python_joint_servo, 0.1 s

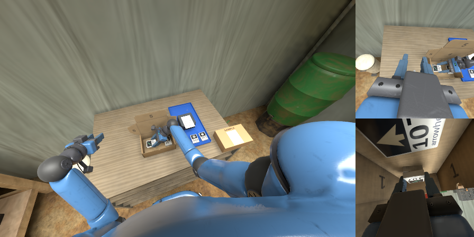R joints -12 18 72 41 -82 99, 535 30 839, 0 67 -74, -100 1 0, 49. L joints 21 -1 145 25 -94 -17, 490 272 1122, 81 -14 -58, -17 -98 0, 36. Torso joints 712. Base. Head -17 52. Camera 102 -22 1631, 59 -18 -79, -29 -96 0
right.servo_j([-0.208, 0.310, 1.260, 0.723, -1.427, 1.736])
right.gripper.move(0.049)
left.servo_j([0.365, -0.010, 2.536, 0.436, -1.637, -0.302])
left.gripper.move(0.036)
torso.move(0.712)
base.move(0.000, 0.000, 0.000)
head.move(-0.298, 0.907)

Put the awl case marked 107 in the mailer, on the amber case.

right.servo_j([-0.208, 0.311, 1.258, 0.724, -1.426, 1.736])
right.gripper.move(0.064)
